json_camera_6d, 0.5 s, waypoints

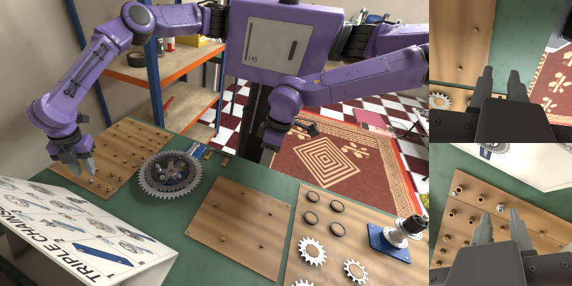R -392 84 602, -6 75 66, -98 8 -19, 27. L 158 48 605, -8 75 65, 42 -57 71, 24. Base. Camera 546, 8 -75 -65
{"right": {"position": [-0.392, 0.084, 0.602], "rotation": [0.198, 0.655, -0.729, -0.978, 0.083, -0.191], "gripper": 0.027}, "left": {"position": [0.158, 0.048, 0.605], "rotation": [-0.903, -0.334, 0.269, 0.421, -0.569, 0.706], "gripper": 0.024}, "base": [0.000, 0.000, 0.000]}

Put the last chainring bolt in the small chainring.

{"right": {"position": [-0.394, 0.107, 0.621], "rotation": [0.357, 0.632, -0.687, -0.931, 0.179, -0.319], "gripper": 0.027}, "left": {"position": [0.159, 0.048, 0.605], "rotation": [-0.903, -0.335, 0.269, 0.421, -0.569, 0.706], "gripper": 0.024}, "base": [0.000, 0.000, 0.000]}
